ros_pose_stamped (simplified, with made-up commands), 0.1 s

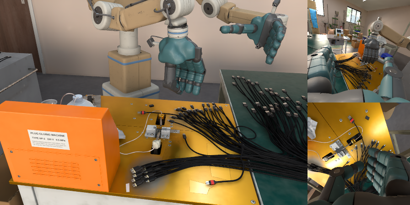R 612 -190 911, 0 9 -100, -24 97 9, 11, tips 0 3 171, 43 40 183, 14 40 183, -14 40 183, -43 40 183. L 662 94 1052, 18 -98 -7, -96 -19 20, 156, tips 0 97 180, 43 -93 183, 14 -93 183, -14 -93 183, -43 -93 183. Camera 1154 -707 1240, -71 54 -45, 61 80 1
right_pose: {position: {x: 0.6124, y: -0.1896, z: 0.9105}, orientation: {x: -0.119, y: 0.992, z: 0.045, w: 0.003}}
right_gripper: {position: 0.0111}
right_thumb: {thumb_x: 0.0000, thumb_y: 0.0026, thumb_z: 0.1714}
right_index: {index_x: 0.0427, index_y: 0.0395, index_z: 0.1835}
right_middle: {middle_x: 0.0142, middle_y: 0.0395, middle_z: 0.1835}
right_ring: {ring_x: -0.0142, ring_y: 0.0395, ring_z: 0.1835}
right_little: {little_x: -0.0427, little_y: 0.0395, little_z: 0.1835}
left_pose: {position: {x: 0.6620, y: 0.0938, z: 1.0517}, orientation: {x: 0.607, y: -0.408, z: 0.477, w: 0.487}}
left_gripper: {position: 0.1564}
left_thumb: {thumb_x: 0.0000, thumb_y: 0.0966, thumb_z: 0.1802}
left_index: {index_x: 0.0427, index_y: -0.0934, index_z: 0.1834}
left_middle: {middle_x: 0.0142, middle_y: -0.0934, middle_z: 0.1834}
left_ring: {ring_x: -0.0142, ring_y: -0.0934, ring_z: 0.1834}
left_little: {little_x: -0.0427, little_y: -0.0934, little_z: 0.1834}

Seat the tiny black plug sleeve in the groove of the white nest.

right_pose: {position: {x: 0.5763, y: -0.1872, z: 0.8940}, orientation: {x: -0.231, y: 0.969, z: 0.072, w: -0.043}}
right_gripper: {position: 0.0109}
right_thumb: {thumb_x: 0.0000, thumb_y: 0.0020, thumb_z: 0.1721}
right_index: {index_x: 0.0427, index_y: 0.0398, index_z: 0.1835}
right_middle: {middle_x: 0.0142, middle_y: 0.0398, middle_z: 0.1835}
right_ring: {ring_x: -0.0142, ring_y: 0.0398, ring_z: 0.1835}
right_little: {little_x: -0.0427, little_y: 0.0398, little_z: 0.1835}
left_pose: {position: {x: 0.6622, y: 0.0938, z: 1.0516}, orientation: {x: 0.607, y: -0.408, z: 0.478, w: 0.486}}
